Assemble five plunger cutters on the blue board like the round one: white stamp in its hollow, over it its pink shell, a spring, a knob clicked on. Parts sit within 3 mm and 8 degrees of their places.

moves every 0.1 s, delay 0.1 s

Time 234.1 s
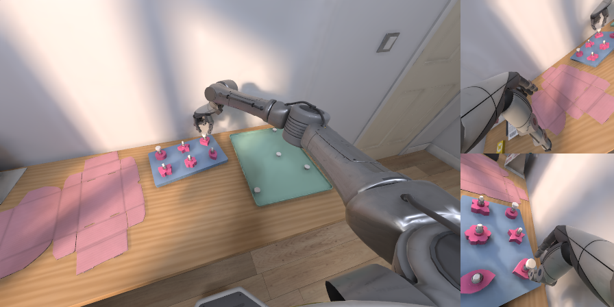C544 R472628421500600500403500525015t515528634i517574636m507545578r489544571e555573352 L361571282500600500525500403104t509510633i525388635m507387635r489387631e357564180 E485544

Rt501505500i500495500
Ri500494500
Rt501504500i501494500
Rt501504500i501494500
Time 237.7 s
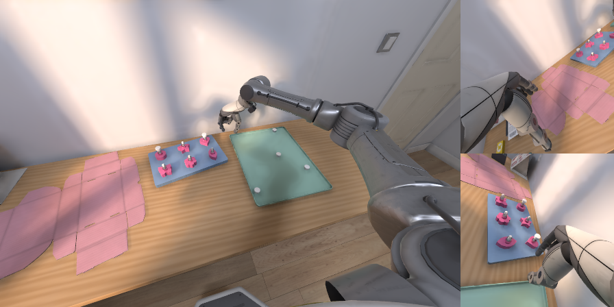C544 R508622413500600501403500526024t514522634i516579635m507547578r489543572e593571345 L360571282500600500525500403104t509510633i525388635m507387635r489387631e357564180 E485544

R564501485
R564502486m500500502e544493476
R564504486e541491475
R563509486e538494473
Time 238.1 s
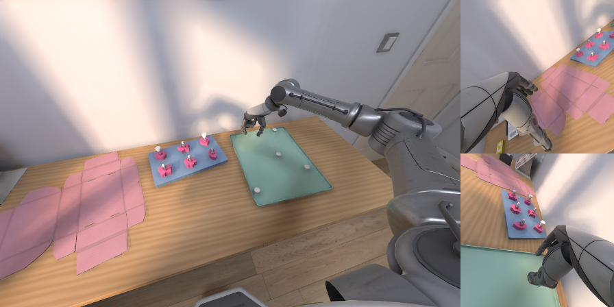C544 R534623407500600501403500526024t514522634i516579635m507547580r489543572e613568334 L360571282500600500525500403104t509510633i525388635m507387635r489387631e357564180 E485544

R560513486e533497474
R553518488e526499477
R544523490
R530526493
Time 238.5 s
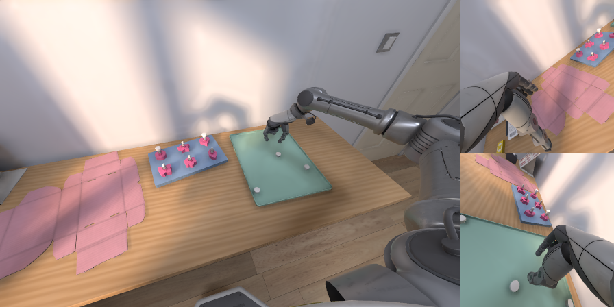C544 R556630402500600500403500525024t514522634i516579635m507547580r489543572e625568324 L360571282500600500525500403104t509510633i525388635m507387635r489387631e357564181 E485544

R518526495
R508521497
R503515498
hold
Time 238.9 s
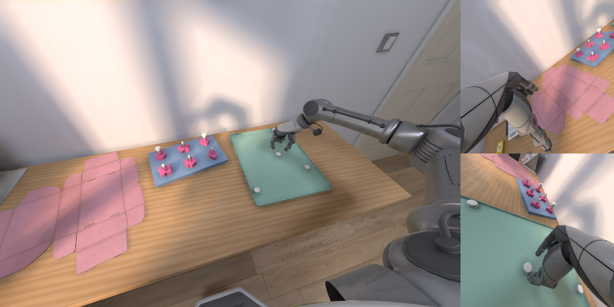C544 R561640401500600500403500525024t514522634i516579635m507547580r489543572e626571322 L360571282500600500525500403104t509510633i525388635m507387635r489387631e357564180 E485544

R500501499
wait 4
R499500500
hold
hold
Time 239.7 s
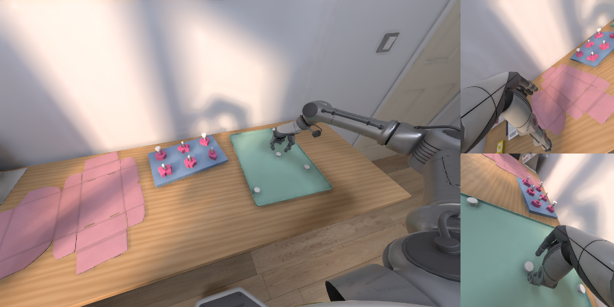C544 R560640401500600500403500525024t514522634i516579635m507547580r489543572e625572322 L360571282500600500525500403104t509510633i525388635m507387635r489387631e357564181 E485544

hold
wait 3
R500506499t500503500i500496500
R500513499t501505500i500495500
R501516499i500495500
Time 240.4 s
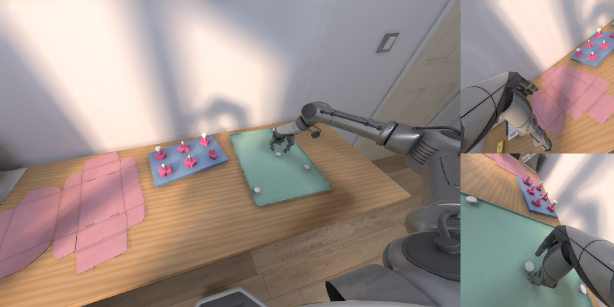C544 R560643401500600500403500525020t514525634i516576635m507547580r489543572e625573323 L360571282500600500525500403104t509510633i525388635m507387635r489387631e357564181 E485544

R501514499t501504500i500495500
R500509499t501504500i500495500
R500505499i500495500
Rt500504500i500494500
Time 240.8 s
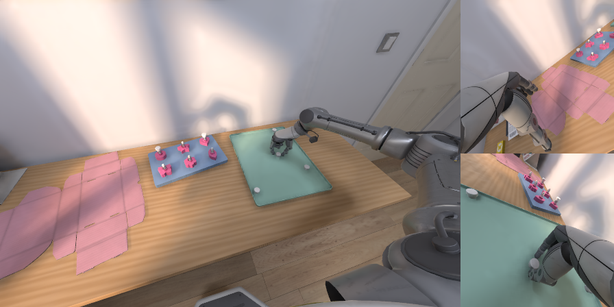C544 R560647401500600500403500525013t515530634i516570636m507547580r489543572e624576323 L360571282500600500525500403104t509510633i525388635m507387635r489387631e357564180 E485544

Rt501504500i501494500
Ri501494500
Rt500503499i501496498m500500499r500500499
Rt501507498i501492497m500500496r500500497
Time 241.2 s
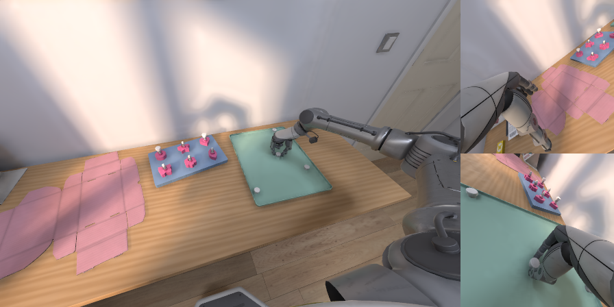C544 R560647401500600500403500525010t515531634i517567636m507548580r489543571e624576323 L360571282500600500525500403104t509510633i525388635m507387635r489387631e357564181 E485544

Rt501509497i501492497
Rt501510498m500500497r500500497
Rt501509498i501492498m500500497r500500497
R500497499t501509498m500500497r500500497
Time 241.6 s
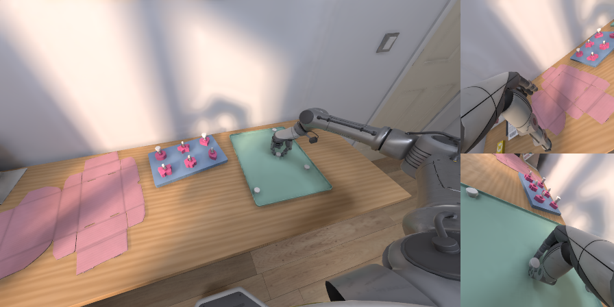C544 R560647401500600500403500525009t515532634i517567635m507548576r489543567e624576323 L360571282500600500525500403104t509510633i525388635m507387635r489387631e357564181 E485544

R499487499t501508498m500500497r500500497
R497475500t501508498m500500497r500501497
R490465500e500483505
R479461500t501508498m500500497r500501497e496481509
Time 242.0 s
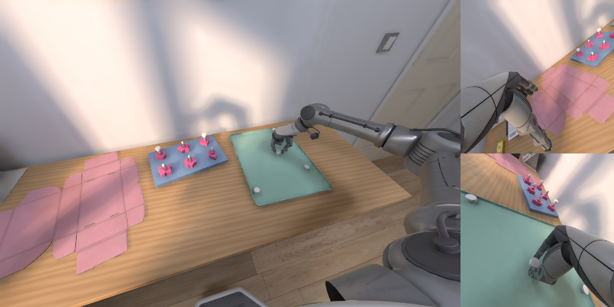C544 R558639401500600500403500525009t515532634i517567635m507548572r489544564e625572323 L360571282500600500525500403104t509510633i525388635m507387635r489387631e357564181 E485544

R465462502
R452467503t501508498m500500497r500501498
R443475503
R439482503
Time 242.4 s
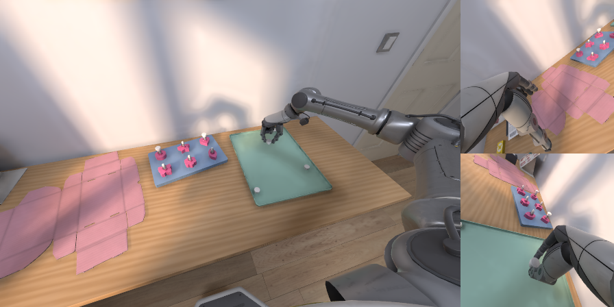C544 R540625403500600500403500525009t515532634i517567635m507548569r489545561e618568330 L360571282500600500525500403104t509510633i525388635m507387635r489387631e357564181 E485544

R437487503m500501499r500501499
R436491503
R436496503e456506525
R436498503e454505523
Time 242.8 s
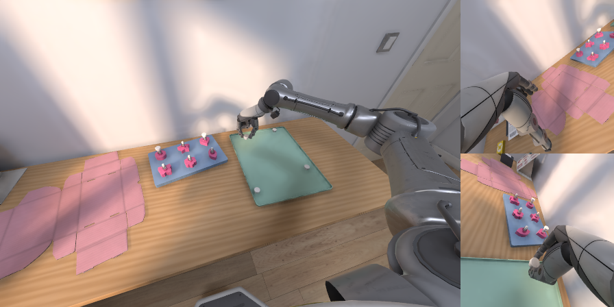C544 R510622405501600499403501525010t515532634i517567635m507549568r489546560e602570341 L360571282500600500525500403104t509510633i525388635m507387635r489387631e357564180 E485544

R437499503e451506521
R437499503e448505519
R437499503
R437500503
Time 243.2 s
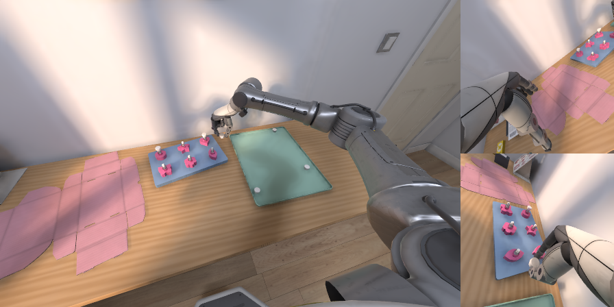C544 R486622406501600499403501525010t515532634i517567635m507549568r489546560e581572349 L360571282500600500525500403104t509510633i525388635m507387635r489387631e357564180 E485544

R437502503
R438503503
R443505503
R450505503
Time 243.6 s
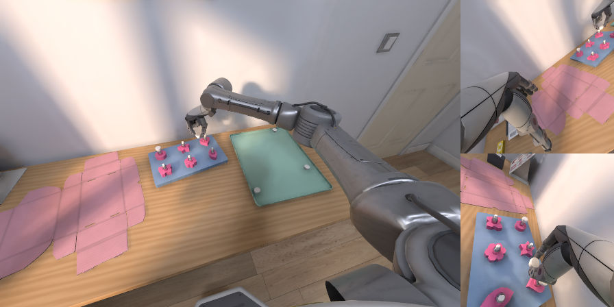C544 R461623408501600499403501525010t515532634i517567635m507549568r489546560e556573352 L361571282500600500525500403104t509510633i525388635m507387635r489387631e358564180 E485544

R460507502
R470509501e462500496
R483511501e476501496
R493510501
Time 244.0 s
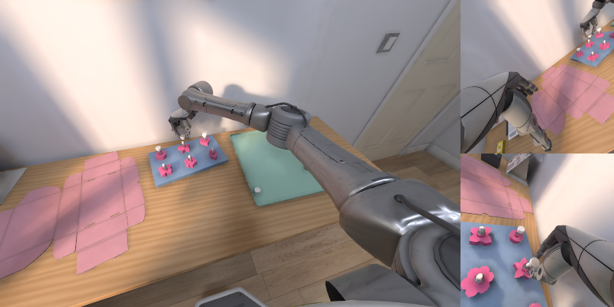C544 R447627409501600499403501525010t515532634i517567635m507549568r489546560e541573351 L361571282500600500525500403104t509510633i525388635m507387635r489387631e358564180 E485544

R499506500
hold
hold
hold
hold
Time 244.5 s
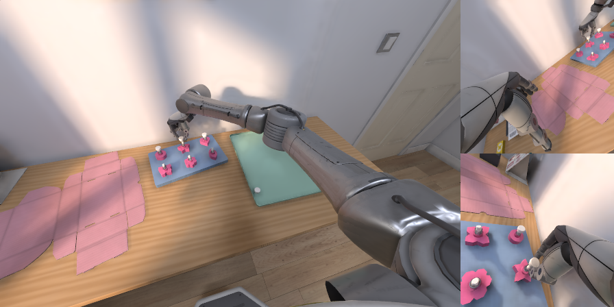C544 R446628409500600500403500525010t515532634i517567635m507549568r489546560e540574350 L361571282500600500525500403104t509510633i525388635m507387635r489387631e358564180 E485544

hold
R502499499
hold
R502499499
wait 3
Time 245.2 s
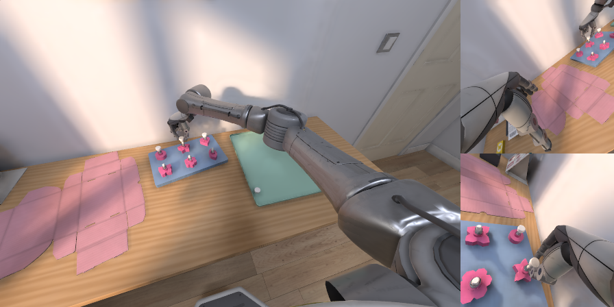C544 R446629409500600500403500525010t515532634i517567635m507549568r489546560e540574350 L361571282500600500525500403104t509510633i525388635m507387635r489387631e358564180 E485544

R502501500
R503504500
R503506499
R502506499
R501504499
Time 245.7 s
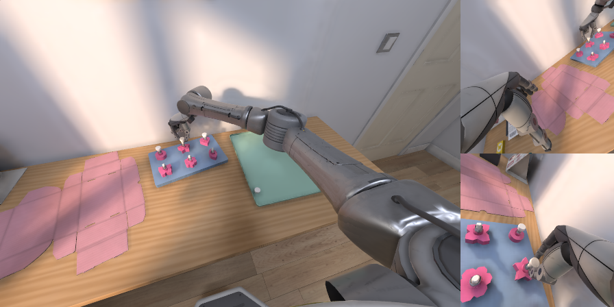C544 R447631409500600500403500525010t515532634i517567635m507549568r489546560e540575350 L361571282500600500525500403104t509510633i525388635m507387635r489387631e358564180 E485544

R501503499
hold
hold
hold
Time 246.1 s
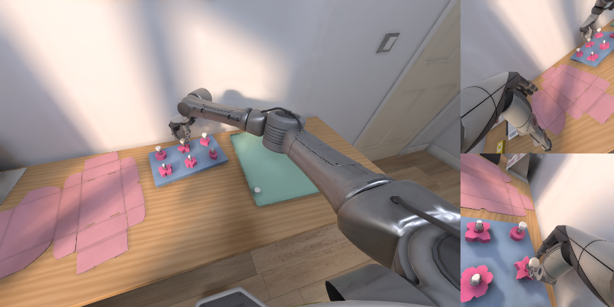C544 R447632409500600500403500525010t515532634i517567635m507549568r489546560e540576350 L361571282500600500525500403104t509510633i525388635m507387635r489387631e358564180 E485544

R501499499t501504499i501496499
R501500499t500499500i500499500
R501501499i500501500
hold
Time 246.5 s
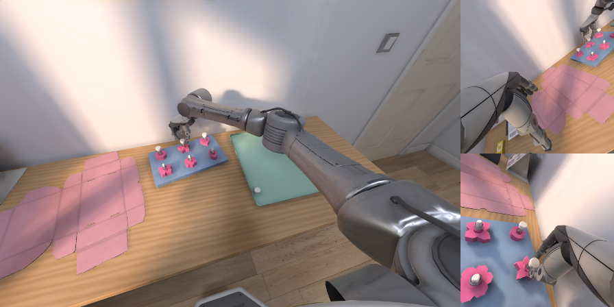C544 R447632409500600500403500525012t515530634i517568636m507549568r489546560e540576350 L361571282500600500525500403104t509510633i525388635m507387635r489387631e358564180 E485544

Rt500499500i500501500
R502499499i500501500
R502497499t499496500i499504500
R501494499t500497500
R501489499t500499500i500503500m500499502r500499502
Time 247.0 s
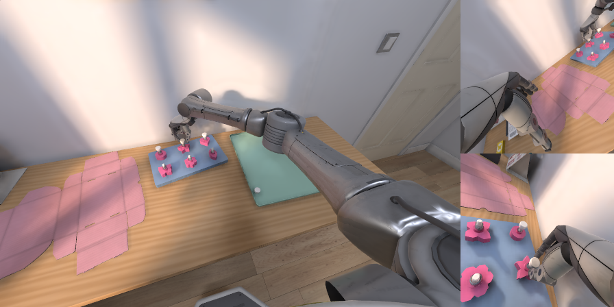C544 R447632409500600500403500525017t515527634i516572636m507549568r489546560e540575350 L361571282500600500525500403104t509510633i525388635m507387635r489387631e357564180 E485544

R501486499i500502500m500501504r500498505
R501490499m500500505r500499506
R501495499m499500505r500499506
Rm499497506r500499506
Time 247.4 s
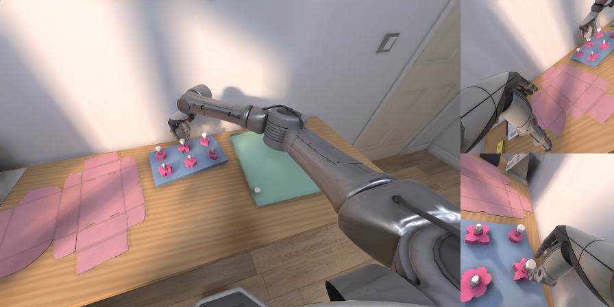C544 R447628409500600500403500525017t515528634i516574636m507549573r489545567e540574350 L361571282500600500525500403104t509510633i525388635m507387635r489387631e357564180 E485544

Rm500498505
Rt500501500i500497500m500499505
Rt501504500i500494500r500500501
Ri500494499m500501502
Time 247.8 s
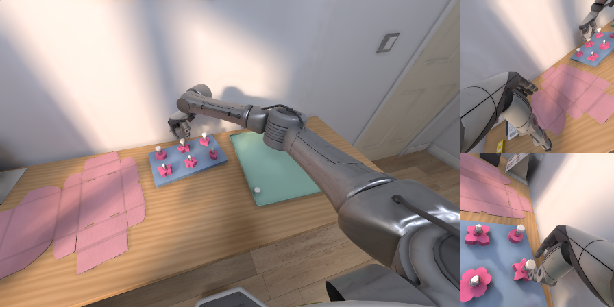C544 R447628409500600500403500525013t515529634i516571636m507546579r489544571e540574350 L361571282500600500525500403104t509510633i525388635m507387635r489387631e358564180 E485544

Rt501504500i501493499
Rt501503500i501494500
Rt500503500i500496500
Rt500503500i500496500
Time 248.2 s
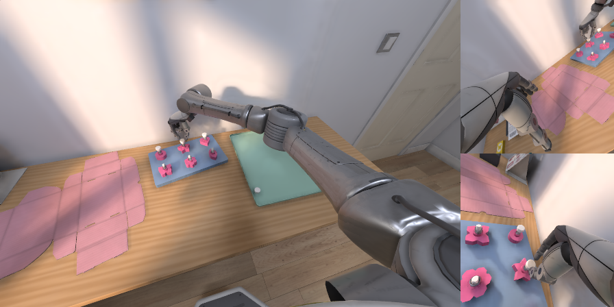C544 R447628409500600500403500525006t516533634i517565635m507547580r489544571e540574350 L361571282500600500525500403104t509510633i525388635m507387635r489387631e358564180 E485544

Rt500504500i500495500
Rt501504500
Rt501504500i501495500
Rt501504500i501495500
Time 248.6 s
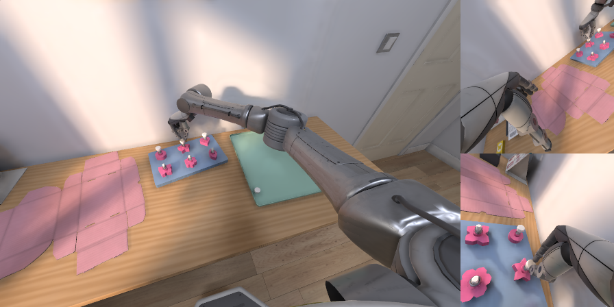C544 R447628409500600500403500525000t516537634i517560636m507547580r489544571e540574350 L361571282500600500525500403104t509510633i525388635m507387635r489387631e358564180 E485544

Rt501504500
Rt500504500
R502502499t501504500
R502505499t501504500
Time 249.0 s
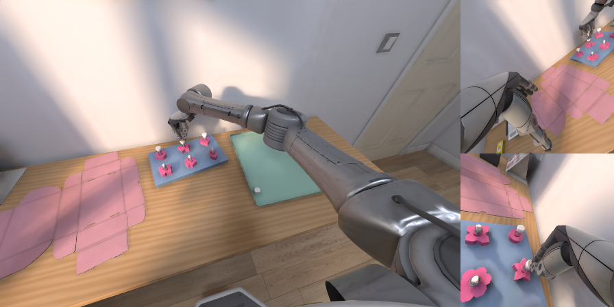C544 R447629409500600500403500525000t517542634i518556636m507547580r489544571e540574350 L361571282500600500525500403104t509510633i525388635m507387635r489387631e358564180 E485544

R501508499t500501500i500497499
R502513499t500505498i501493497m500500499r500500499
R502516499t501510496i502489496m500500496r500500497
R503518499t501512495i502487495
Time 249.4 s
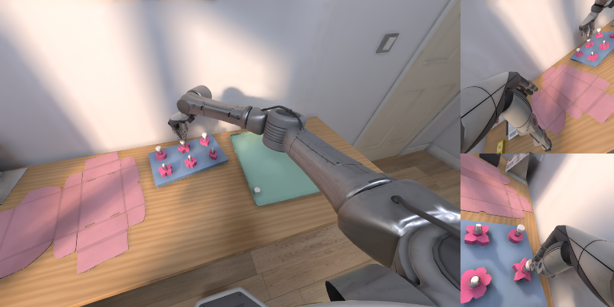C544 R446629410499600501403499525000t517541635i518555635m507547579r489544570e539575351 L361571282500600500525500403104t509510633i525388635m507387635r489387631e357564181 E485544

Rt501513496m500500497r500500497
R504517499t501513496m500500497r500500497
R504511499t501514496m500500497r500500497
R504504499
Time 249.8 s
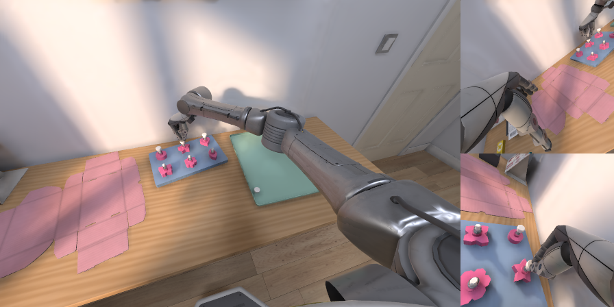C544 R446629411499600501403499525000t517540635i518554635m507547575r489544566e539575351 L360571282500600500525500403104t509510633i525388635m507387635r489387631e357564182 E485544

R504499499t501513496m500500497r500501497
R503495499
Rt501512496m500500497r500501497
R501495498t501512496m500500497r500501498
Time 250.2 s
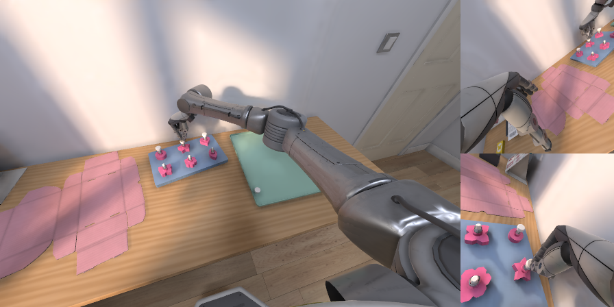C544 R447628409500600500403500525000t517542634i518553635m507547571r489545563e540574350 L361571282500600500525500403104t509510633i525388635m507387635r489387631e357564180 E485544

Rt501512496m500501497r500501498
Rt501512496r500501499
R503498499t501511496i502490496m500501499
R512493497t500504498i501498499m500500502r500500502
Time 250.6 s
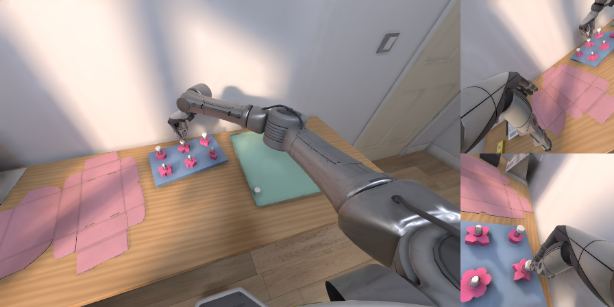C544 R447628409500600500403500525000t517542634i518553635m507548568r489546561e541574350 L361571282500600500525500403104t509510633i525388635m507387635r489387631e358564180 E485544

R523487495500499500500t498490499i499514501m500498507r500499506
R537486493500498500500t497481500i498525501m500500508r500500507e540495505
R548489490500497500500t497481500i498523500m500500507r500499506e551496503
R559493488499497500500m500500502r500499505e559499499
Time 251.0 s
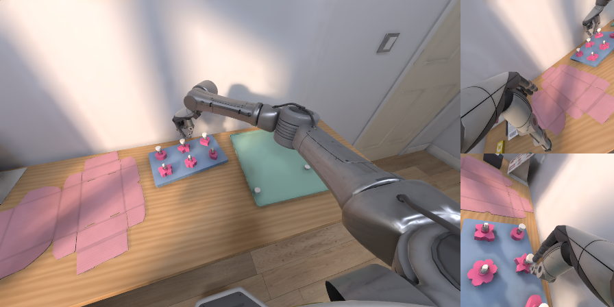C544 R460623407500600501403500523019t515526634i517575636m507548576r489545568e557572352 L361571282500600500525500403104t509510633i525388635m507387635r489387631e358564180 E485544

R565495487499497500500t499496500m500500502r500498503e561501495
R568497486499496500500m500500503r500499502e563500490
R569497486499496500500e560498487
R569498486499496500500e558496483
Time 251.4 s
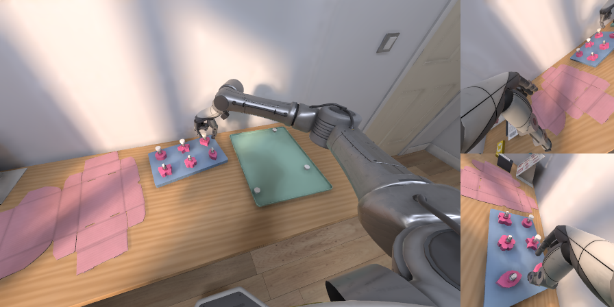C544 R483622402500600501402500519025t514522634i517579635m507547579r489543571e584572348 L361571282500600500525500403104t509510633i525388635m507387635r489387631e357564180 E485544

R569499486499496500500e555495480
R570500486499496500500e553493477
R569500486499497500500
R569500486499497500500
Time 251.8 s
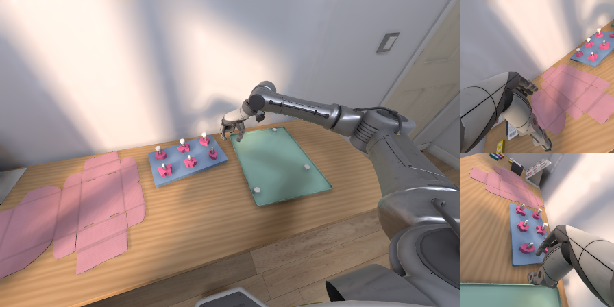C544 R515621395499600501401499514025t514522634i517579635m507547580r489543571e608569338 L360571282500600500525500403104t509510633i525388635m507387635r489387631e357564180 E485544

R569500486498496499500
R569499486499496499500
R568500486499496500500
R569502486499497500500e534483467
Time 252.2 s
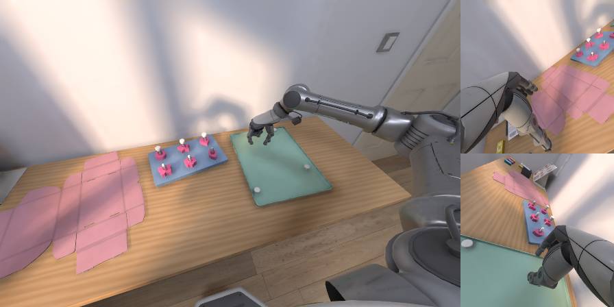C544 R539621390500600501400500509025t514522634i517579635m507547580r489543571e625564324 L360571282500600500525500403104t509510633i525388635m507387635r489387631e357564181 E485544

R569504487499497500500e529484469
R569507487499496499500e524485472
R567511487499496499500
R561516488499497500500
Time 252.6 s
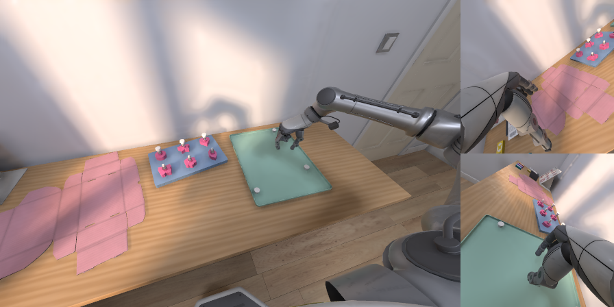C544 R567623385500600500400500504025t514522634i517579635m507547580r489543571e636557311 L360571282500600500525500403104t509510633i525388635m507387635r489387631e357564181 E485544

R552521489499497500500
R538527492
R524527495500498499500
R511523497
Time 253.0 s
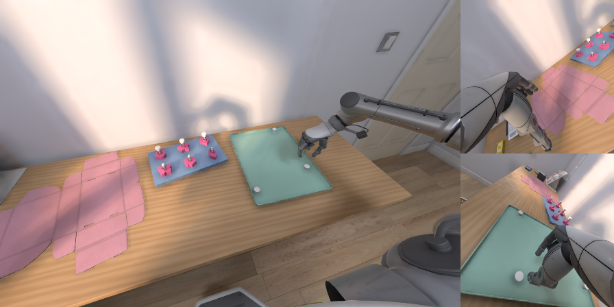C544 R586633381499600500400499501025t514522634i517579635m507547580r489543571e639559306 L360570282500600500525500403104t509510633i525388635m507387635r489387631e356563181 E485544

R504516498
R501508499
hold
hold
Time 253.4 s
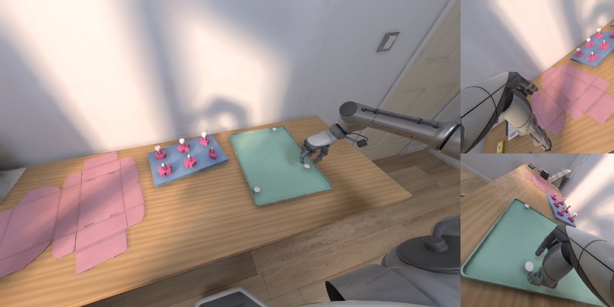C544 R588639381500600500400500500025t514522634i517579635m507547580r489543571e639561306 L360570282500600500525500403104t509510633i525388635m507387635r489387631e357563181 E485544

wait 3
R499499499
hold
R499500500
hold
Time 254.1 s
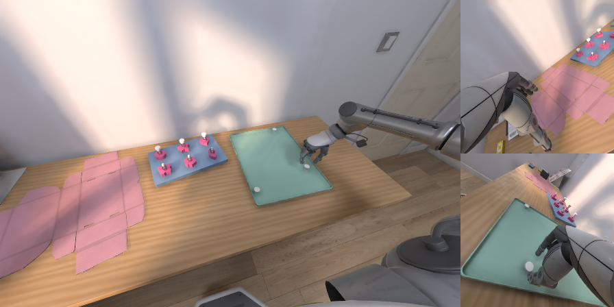C544 R588639381500600500400500500025t514522634i517579635m507547580r489543571e639562306 L360570282500600500525500403104t509510633i525388635m507387635r489387631e357563181 E485544

hold
hold
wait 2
R500506499t501504500i500497500
R500513498t501505500i500496500
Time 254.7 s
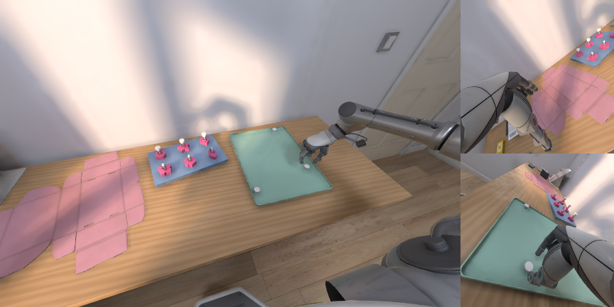C544 R588640381500600500400500500023t514523634i517579635m507547580r489543571e639562307 L360570282500600500525500403104t509510633i525388635m507387635r489387631e357563181 E485544

R501516498t501505500i500496500
R501513499t501504500i500496500
R500509499t501503500i500496500
R499505499t501503500i500496500e498500503
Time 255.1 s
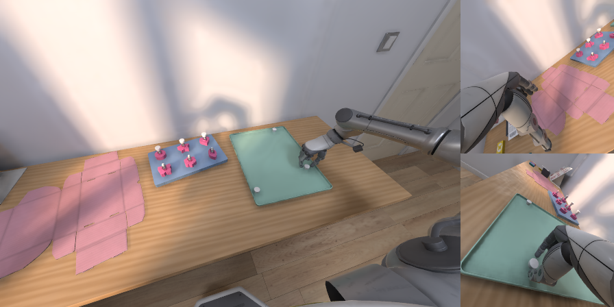C544 R588646381500600500400500500015t515529634i517574635m507547580r489543571e638566307 L360570282500600500525500403104t509510633i525388635m507387635r489387631e357563181 E485544

R500502499t501503500i500496500
Rt501503500i500496500
Rt501503500i500496500
Rt501503500i500496500
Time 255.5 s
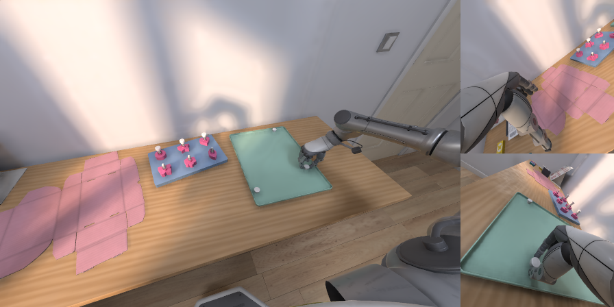C544 R588647381500600500400500500010t515532634i517570636m507547580r489543571e638565308 L360571282500600500525500403104t509510633i525388635m507387635r489387631e357564181 E485544

Rt500502499i500497499
Rt500506498i500494498m500500498r500500498
Rt500508498i501492498m500500496r500500497
Rt500508498r500500497
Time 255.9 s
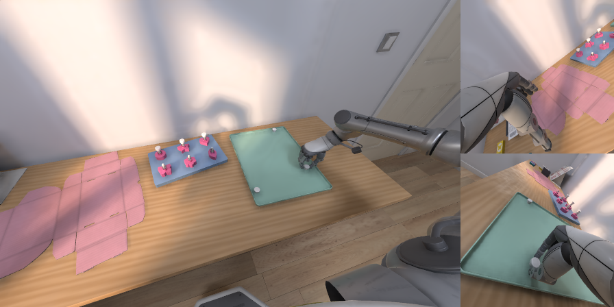C544 R588647381500600500400500500009t516533634i517568635m507548577r489544569e638565307 L360571282500600500525500403104t509510633i525388635m507387635r489387631e357563181 E485544

R500497499t500508498m500500497r500500497
R499487499t500508498m500500497r500500497
R496474500t500508499m500500497r500500497
R487463502t500508499i501492498m500500497r500500497
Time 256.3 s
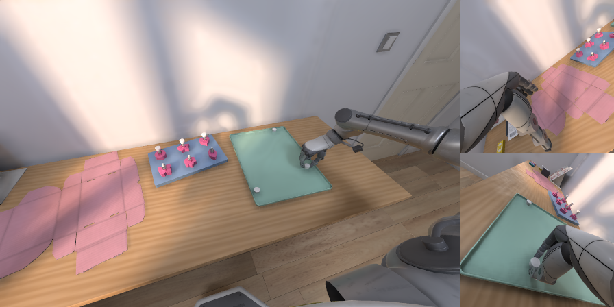C544 R587642381500600500400500500009t516533634i517568635m507548574r489544566e639563307 L360571282500600500525500403104t509510633i525388635m507387635r489387631e357563181 E485544

R477459503t500508498m500500497r500501497
R462461505t500508498m500500497r500501497
R449467507t500508498m500500497r500501497
R440475509t500507498m500500497r500501498e482505525
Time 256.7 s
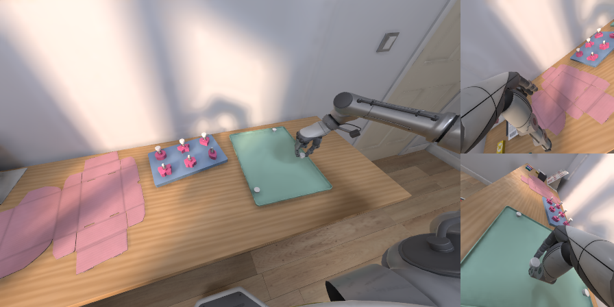C544 R573627383501600500400501500009t516533634i517568636m507548570r489545562e636559311 L360571282500600500525500403104t509510633i525388635m507387635r489387631e357563181 E485544

R437482510t500507498m500501498e476508531
R435489509t500507498r499502499e473511532
R434494509t500508498e469514533
R434496509t500508498
